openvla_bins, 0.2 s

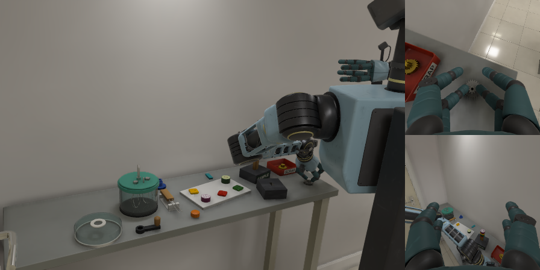R 466 -215 1218, -96 -7 27, 28 -32 91, 112, tips 19 -66 131, 19 66 131, -19 66 131, -19 -66 131. L 437 159 1480, 37 59 72, 77 24 -59, 32, tips 19 24 131, 19 -24 131, -19 -14 131, -19 14 131. Base. Camera 648, 5 -94 -33

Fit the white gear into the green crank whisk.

128 128 128 128 128 128 255 128 128 128 128 128 128 128 128 128 128 128 128 128 128 128 128 128 128 72 128 128 128 128 128 128 128 128 128 128 128 128 128 128 128
